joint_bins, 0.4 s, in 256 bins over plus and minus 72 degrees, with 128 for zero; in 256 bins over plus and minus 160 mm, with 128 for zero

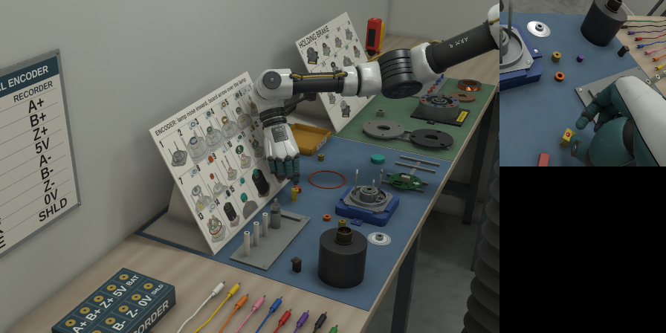R joints 23 50 57 82 -100 -86, 361 -514 59, -17 7 -98, 38 93 0, 0, tips 16 36 121, 17 59 122, 6 43 72, -10 40 64, -21 39 59. Torso joints 453. Base. Camera 1152 590 797, -46 -76 -46, -86 52 0

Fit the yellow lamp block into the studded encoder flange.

128 128 128 128 129 128 47 127 120 130 127 136 130 128 128 129 128 128 128 128 128 128 128 128 128 128
